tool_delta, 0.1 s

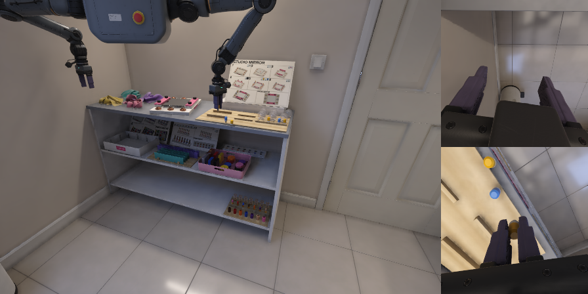R -11 319 1183, 0 100 0, -68 0 -73, 15. L -850 248 1393, 0 100 0, 86 0 -52, 76. Base. Camera 1239, 0 44 90, 100 -1 0

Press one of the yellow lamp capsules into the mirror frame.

R464492486500500494485 L500499500500500500500 B500500500
